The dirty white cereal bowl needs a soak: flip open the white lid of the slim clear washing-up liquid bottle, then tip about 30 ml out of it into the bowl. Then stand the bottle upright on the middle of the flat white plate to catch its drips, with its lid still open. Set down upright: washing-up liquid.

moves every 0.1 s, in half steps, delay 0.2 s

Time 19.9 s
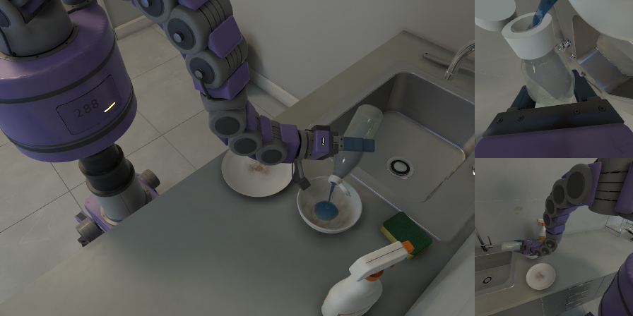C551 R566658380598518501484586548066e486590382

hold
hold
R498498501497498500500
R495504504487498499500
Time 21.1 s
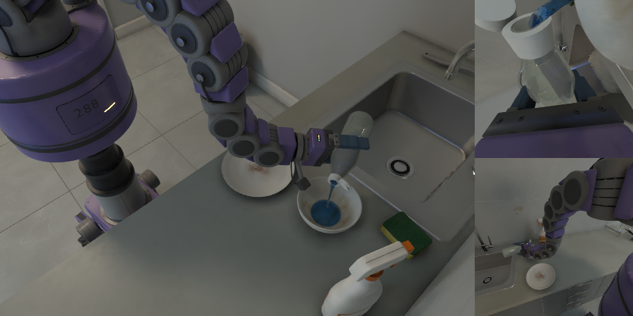C551 R565663383598518501483597519066e485594384

R491502501474496499500
R493502500477496499500
R494500499480498500500
R494498499489498498500
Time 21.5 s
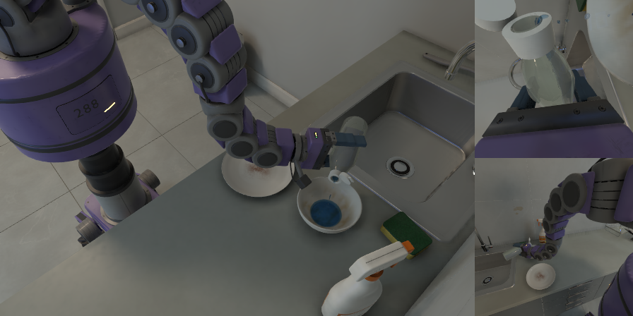C551 R564664383598517501483598497066e485596385

hold
R497496500500500500500
hold
hold
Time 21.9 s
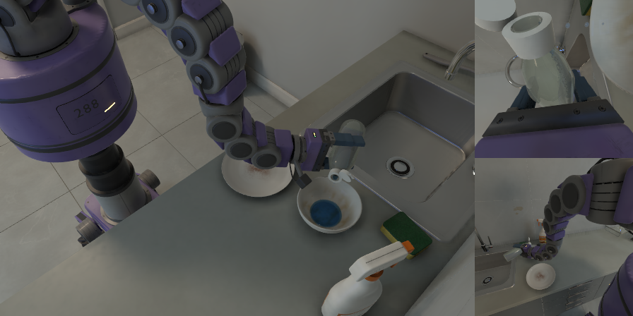C551 R563665383598517502483598489066e485597385

hold
hold
hold
hold
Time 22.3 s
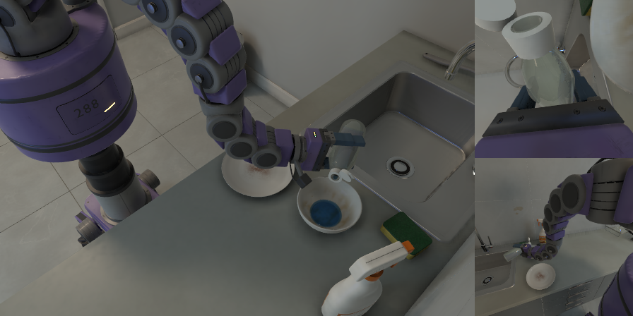C551 R564665383598517501483598489066e485596385

hold
hold
hold
hold
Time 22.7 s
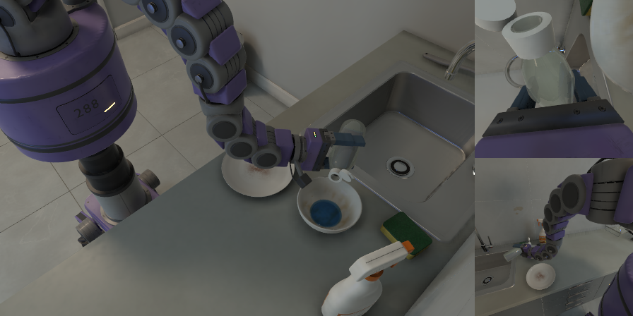C551 R564665383598517501483598489066e485596385

hold
hold
hold
hold
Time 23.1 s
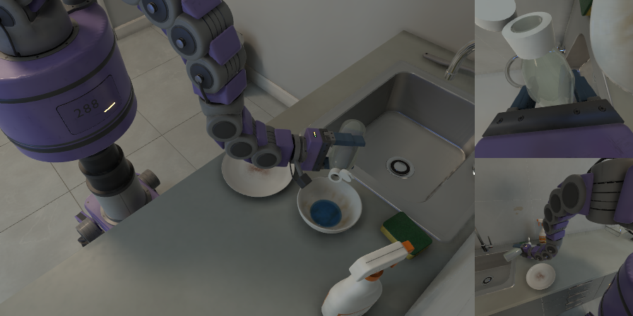C551 R564665383598518501483598489066e485596385

hold
hold
hold
hold
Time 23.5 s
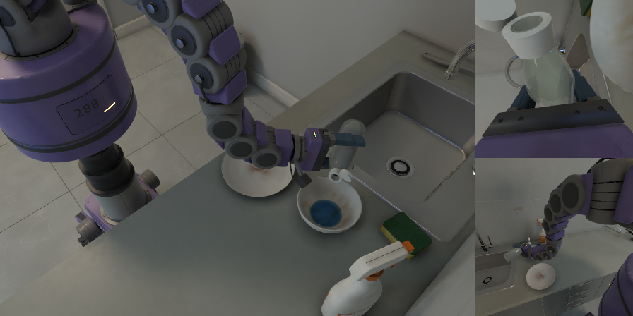C551 R564665383598517501483598489066e485596385

hold
R492490499491496501500
R486486498482492503500
R480482497475490503500
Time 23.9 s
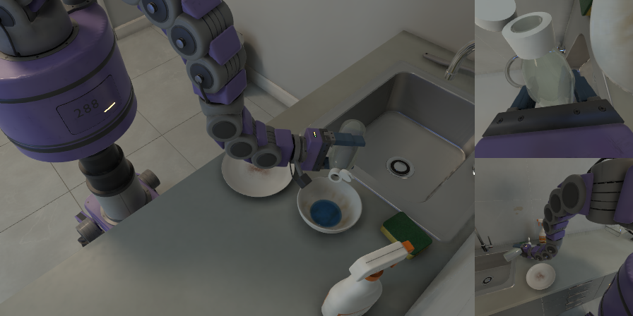C551 R563665383598518502483598488066e485596385

R479478495471488504500
R478474496468488503500
R475476496466488505500
R473480497466486505500
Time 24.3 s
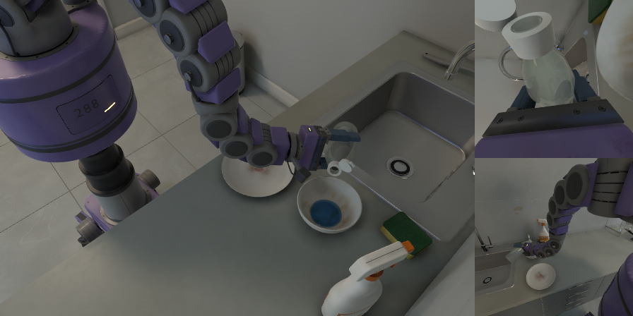C551 R560661382597522506481593467066e482591380

R474478499468486503500
R470480499468486503500
R460484506468484503500e482476468
R453488514470484502500e482482471
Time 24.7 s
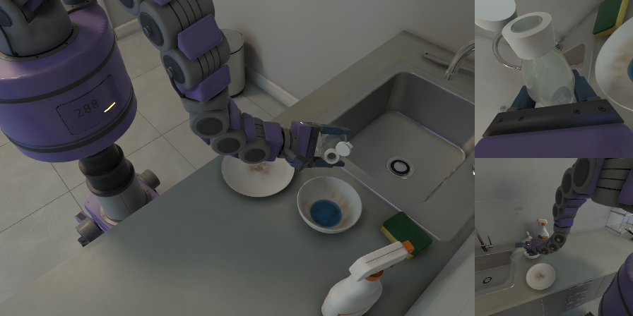C551 R554657382596527509483580443066e477584374

R450490516468482501500
R445490520468482501500
R441492521470482499500
R442492519470482499500
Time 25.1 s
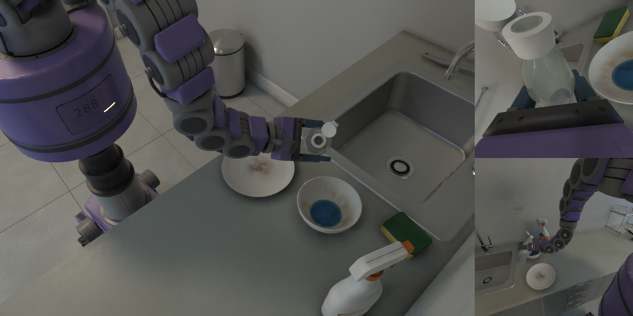C551 R544656385594532514490563423066e472578367

R441494521471480501500
R441492521468480501500
R442492519468482501500e476488480
R441494521471482501500e480486482
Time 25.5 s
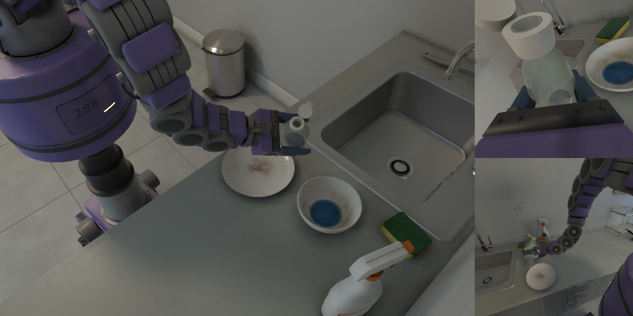C551 R532654390591537519501543410066e463576361

R441496521468480501500
R441498521468480501500
R444504518471482501500
R459528515476484500500
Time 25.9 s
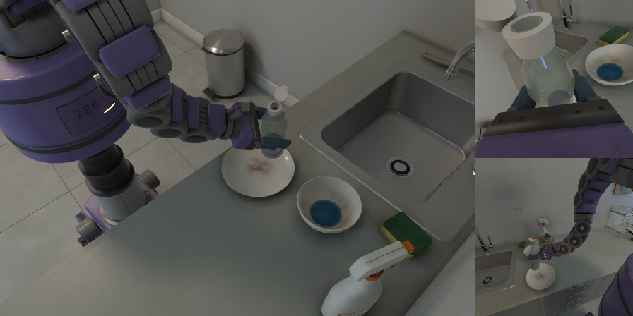C551 R519653395588542522515520403066e457573357

R476550508480488500500
R488556504486490501500
R492546503491494501500
R496524501496498501500
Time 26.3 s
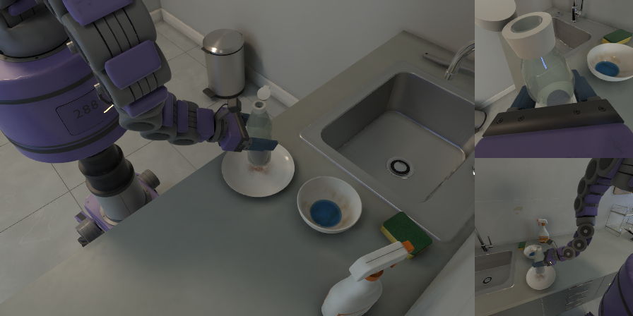C551 R512661397586546524525503403066e456577357

hold
hold
hold
hold
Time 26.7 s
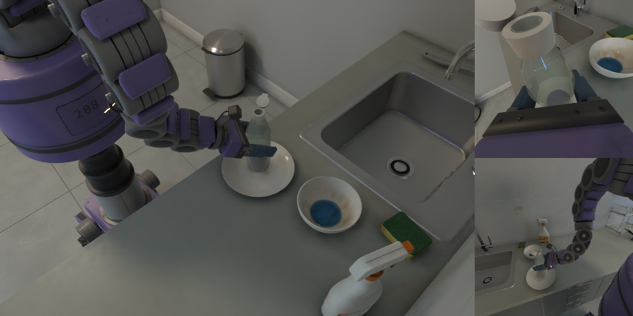C551 R512667397585547524527500404066e458583358

R495512504
R493528507
R493528507498500501500
R495516504
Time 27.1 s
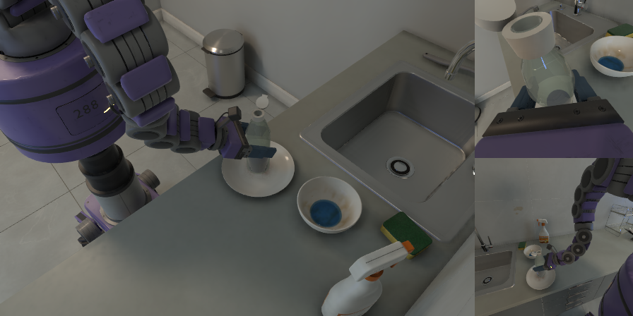C551 R511669398585547524527500404066e458584358

R496506501
R496504501500500500500
hold
hold
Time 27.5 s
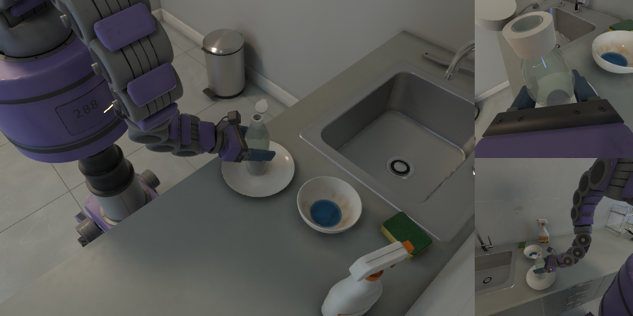C551 R511672398585547524527500404066e459588359

R497504502500500500527
hold
hold
hold
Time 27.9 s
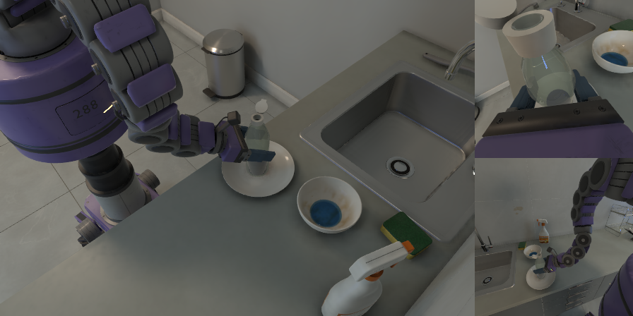C551 R511672398585547524527500404072e459588359

hold
hold
R488492497
R469482491e480492480
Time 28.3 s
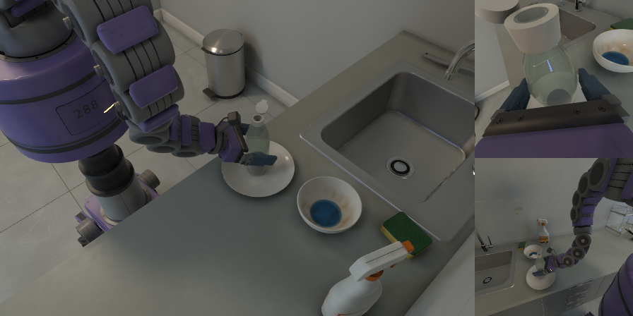C551 R511673399585547524527500404093e459589359

R449468485
R436458482
R434448481
R440440482500500500500
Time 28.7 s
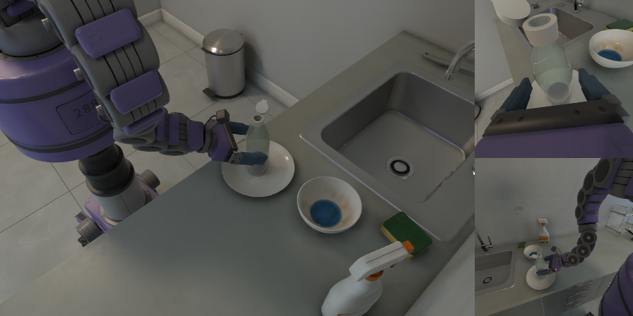C551 R503668396585547524527500404093e454587355

R452444485
R464458491
R480472492
hold
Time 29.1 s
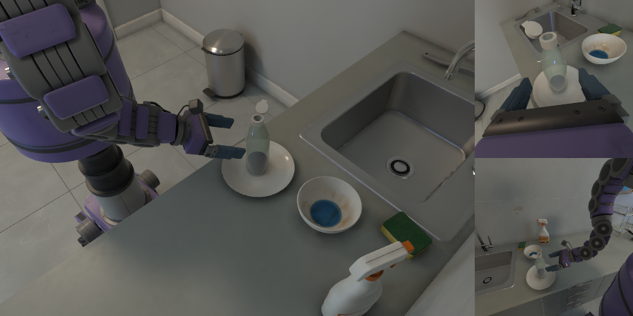C551 R491657393585548523527500404093e440579346

hold
R500498503
hold
hold
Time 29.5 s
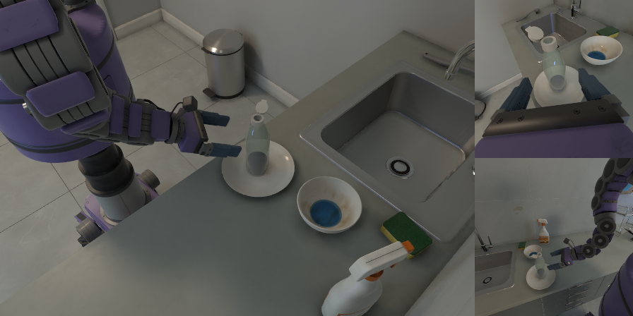C551 R490655392585547524527500404093e437576344

hold
R500498503
hold
hold
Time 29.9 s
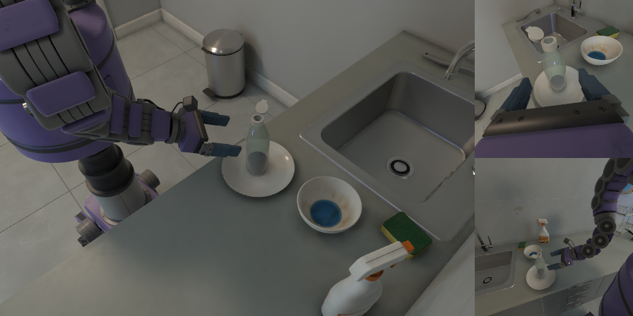C551 R490655393585547524527500404093e437576344

hold
hold
hold
hold
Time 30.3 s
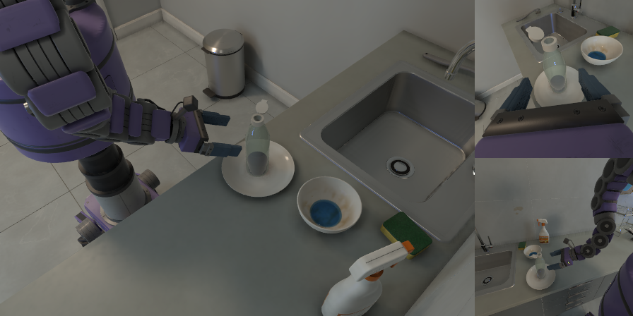C551 R490655393585547524527500404093e437576345

hold
hold
hold
hold
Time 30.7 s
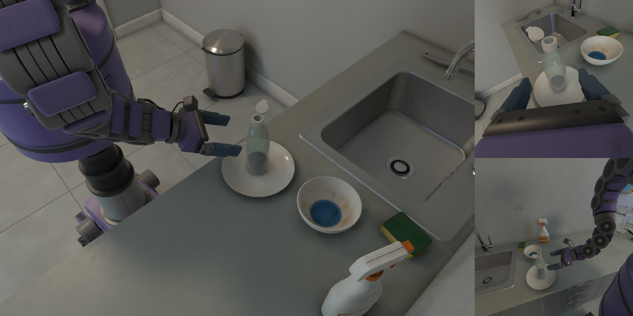C551 R490655393585547524527500404093e437576344

hold
hold
hold
hold
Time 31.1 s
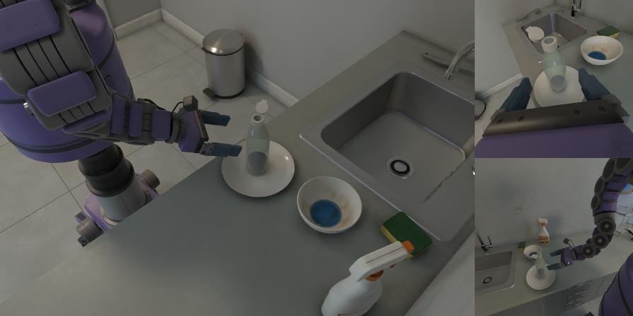C551 R490655393585547524527500404093e437576344

hold
hold
hold
hold
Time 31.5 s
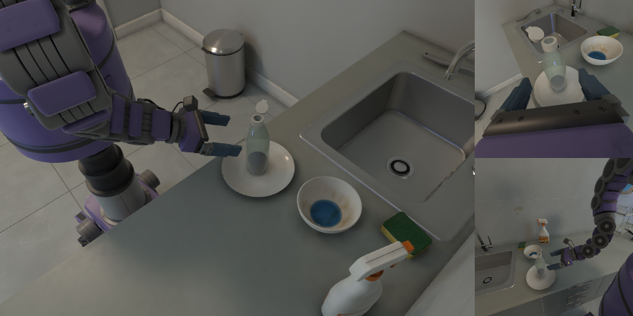C551 R490655393585547524527500404093e437576344

done
